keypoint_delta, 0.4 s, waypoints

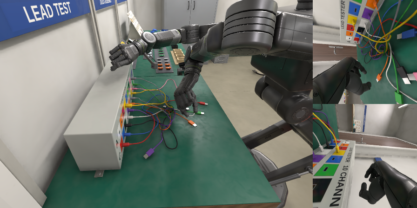R -179 237 578, -83 42 -37, 21 -37 -90, 6, tips 17 31 106, 18 62 108, 6 43 74, -10 40 66, -21 39 59. L 123 371 491, 35 78 -52, 83 0 55, 15, tips 15 -26 124, 15 -68 126, 7 -44 74, -10 -40 66, -21 -39 59. Base. Camera 431, -1 56 83, 100 2 0

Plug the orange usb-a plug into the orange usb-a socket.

R500499499502500497500503505t500499500i500500500m500500500r500500500l500500500 L497525496509507523508507510t500500501i500500500m500500500r500500500l500500500 B500500500
